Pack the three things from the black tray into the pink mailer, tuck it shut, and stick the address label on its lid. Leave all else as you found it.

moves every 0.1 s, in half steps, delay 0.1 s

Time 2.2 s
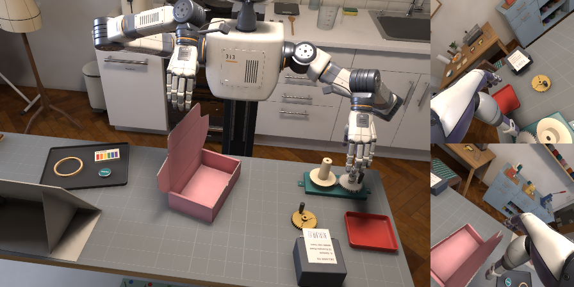C539 R484639473500600500488500401096t515488623i521606624m504606625r487607622l472604602e416621531 L603678455500600500511500599096t515512623i521394624m504394625r487393622l472396602e655677526

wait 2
Li501500500r500511501l500502501
Li502500500m501500500r500542494l502524507
Li502500500m502500500r502564467l506554496
Lr503552448l507562468
Lr502524453l504538454
Li501500500l502512463
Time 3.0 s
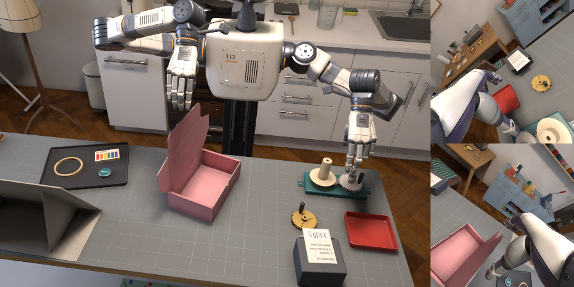C539 R484640473500600500488500401096t515488623i521606624m504606625r487607622l472604602e416621531 L603678455500600500511500599096t515512623i523394624m506394625r489457592l477449598e655677526

Ll500499483
Lr500500498
Lr500500499
Ri501500500r500489501l500498501
Ri502500500m501500500r500458494l502476507
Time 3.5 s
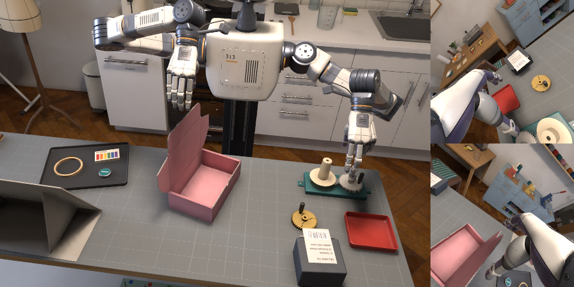C539 R484640473500600500488500401096t515488623i521606624m504606625r487606622l472604602e416621531 L603678455500600500512500599096t515512623i524395624m506394625r490460567l478461560e655677526

Rm502500500r502436467l506446496
Rm502500500r503448447l507438468
Ri501500500r502476456l504462454
Rl502488462
Rl500500484
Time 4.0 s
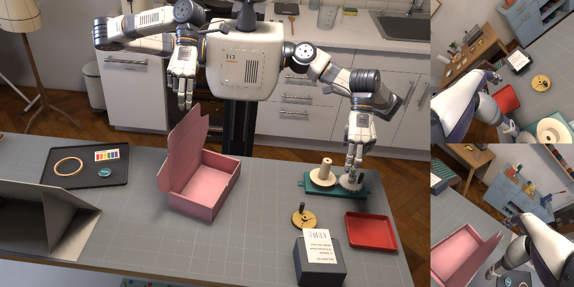C539 R484640473500600500488500401096t515488623i523605624m506606625r490539572l478538570e416621531 L603678455500600500512500599096t515512623i524395624m506394625r490460567l478461560e655677526

Rr500501495l501500495
R500496500r500500498 L500496500
R500486500r500500498e500486500 L500486500e500486500
R500470500r500500498l500500499e500470500 L500470500e500470500
R500456500r500500498e500456500 L500456500e500456500
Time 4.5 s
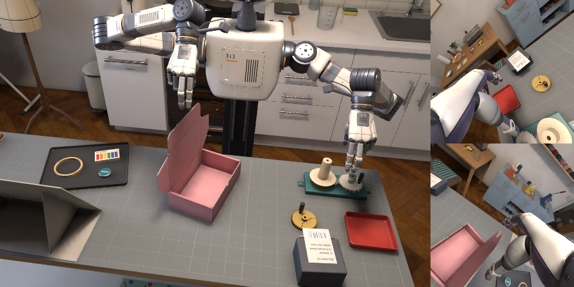C539 R484638473500600500488500401096t515488623i524605624m506606625r490540568l479539560e417620531 L603676455500600500512500599096t515512623i524395624m506394625r490460567l478461560e655676526

R501446501e503450500 L500446500e499452496
R500446500e503450500 L500446500e497452494
R500452500e500454500 L500452500e499454499
R500454500e500456500 L500454500e500454500
R500456500e500456500 L500454500e500456500
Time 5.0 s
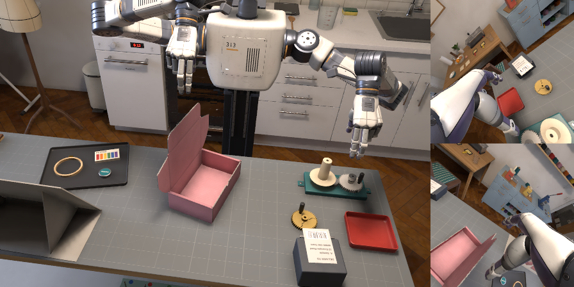C539 R484625473500600500488500401096t515488623i524605624m506606625r490540566l479539559e417608531 L603663455500600500512500599096t515512623i524395624m506394625r490460567l478461560e654665525

R500456500e500456500 L500456500e500456500
R500456500e500456500 L500456500e500456500
R500458500e500458500 L500458500e501456501
R500460500e500458500 L500460500e501458501
R500460500e500458500 L500460500e500458500
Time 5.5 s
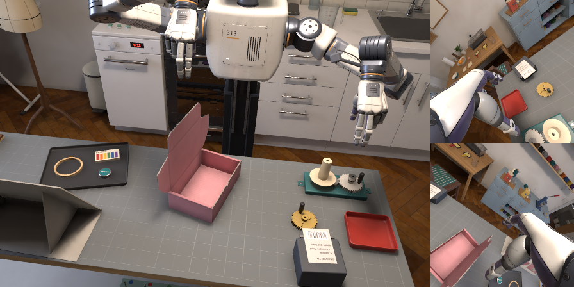C539 R484614473500600500488500401096t515488623i524605624m506606625r490540566l479539559e417597531 L603652455500600500512500599096t515512623i524395624m506394625r490460567l478461560e655654525

R500464500e497460500 L500464500e500460503
R500474500e497468500 L500474500e503466506
hold
hold
hold
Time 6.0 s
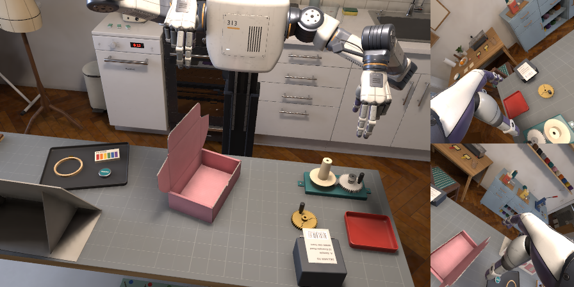C539 R484608473500600500488500401096t515488623i524605624m506606625r490540566l479539559e416589531 L603646456500600500512500599096t515512623i524395624m506394625r490460567l478461560e655645526

hold
hold
hold
B500494500
B500480500
B500464500
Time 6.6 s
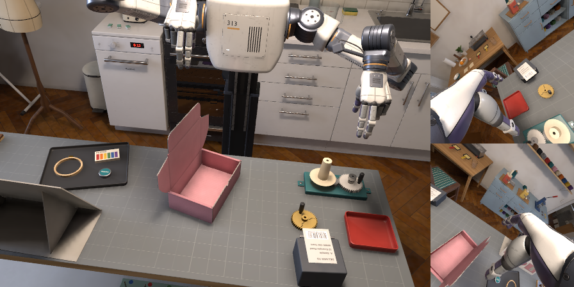C539 R484607473500600500488500401096t515488623i524605624m506606625r490540566l479539559e416589531 L603646456500600500512500599096t515512623i524395624m506394625r490460567l478461560e654645526

B500453500
B500451500
B500459500
B500473500
hold
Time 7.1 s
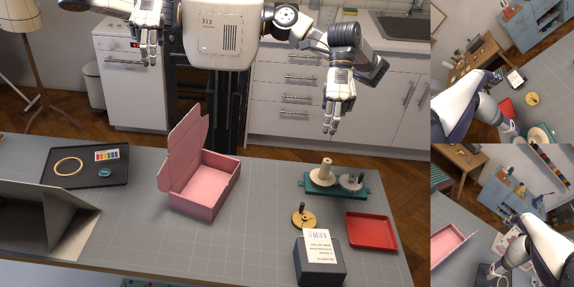C539 R459608476501600500488500401096t515488623i524605624m506606625r490540566l479539559e394589534 L578645458501600500512500599096t515512623i524395624m506394625r490460567l478461560e632645529

hold
hold
hold
hold
hold
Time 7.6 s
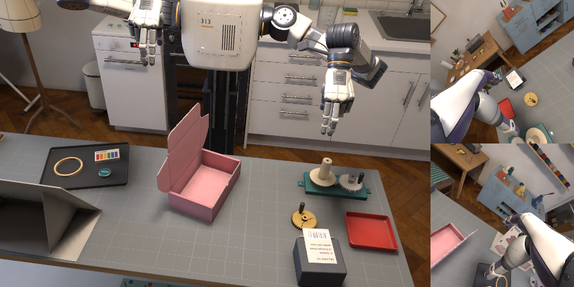C539 R461607476500600500489500401096t515488623i524605624m506606625r490540566l479539559e392589534 L580646458500600500511500599096t515512623i524395624m506394625r490460567l478461560e630645529

hold
hold
hold
hold
hold
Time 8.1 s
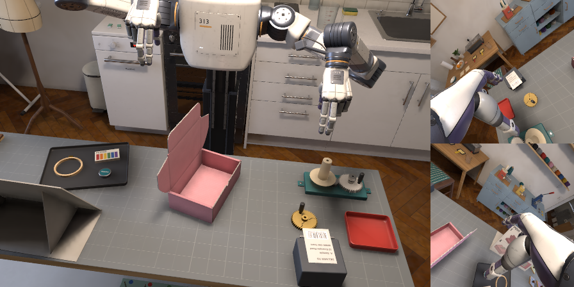C539 R460607476500600500488500401096t515488623i524605624m506606625r490540566l479539559e392589534 L579646458500600500511500599096t515512623i524395624m506394625r490460567l478461560e630645529

hold
R501502501500500497500
R510504504503500491500
R518508507505498486500
R524510510508498477500e490508504
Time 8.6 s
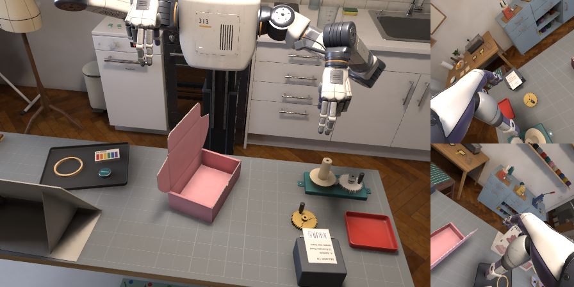C539 R460608477503600501488501401096t515488623i524605624m506606625r490540566l479539559e391589534 L578645458500600500512500599096t515512623i524395624m506394625r490460567l478461560e630645529

R530512515511498469500e486510509
R537510522514500460500e485514510
R546508528518502453500e482520510
R551500530523504444500e479526510
R554492536529504439500e476526513
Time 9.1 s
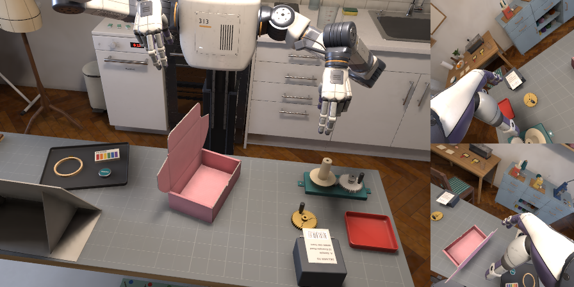C539 R470610481531595511491514401096t515488623i524605624m506606625r490540566l479539559e388593536 L578645458500600500512500599096t515512623i524395624m506394625r490460567l478461560e630645529

R556482540534508430500e475528517
R554468544538512426500e472532520
R549452545547514420500e472534523
R540432539554516416500e471536524
R527418529562520413500e471536527
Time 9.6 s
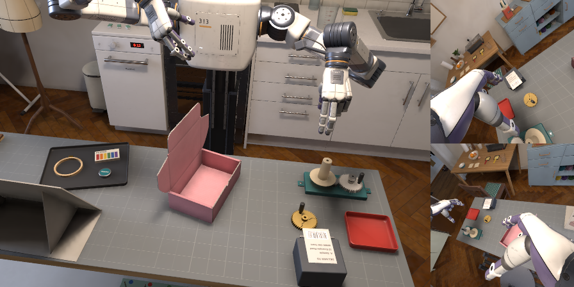C539 R486603492579554529502546411096t515488623i524605624m506606625r490540566l479539559e382600540 L578645458500600500512500599096t515512623i524395624m506394625r490460567l478461560e630645529

R510406521571522410500e469536532
R489398506578524405500e469536537
R466396489585524404500e471538539
R443400470590524404500e471538541
R420412453596524404500
